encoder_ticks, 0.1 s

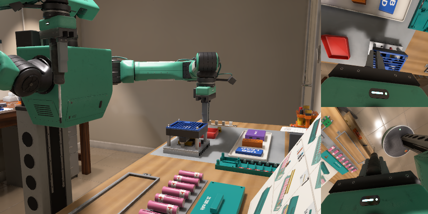R joints 155 71 -116 130 -51 106 -12, 333 -327 304, -1 0 -100, -95 32 1, 29. L joints 90 33 -84 99 91 -96 67, 588 122 110, 0 0 -100, 3 -100 0, 8. Torso joints 558. Base. Camera 877 -852 309, -43 89 -15, 90 44 -1
3808,2860,734,3533,1466,3249,1915,29,3070,2423,1097,3174,3079,953,2815,8,558,0,0,2048

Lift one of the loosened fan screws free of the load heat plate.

3808,2860,734,3533,1466,3249,1915,0,3078,2422,1103,3172,3087,943,2815,0,558,0,0,2048
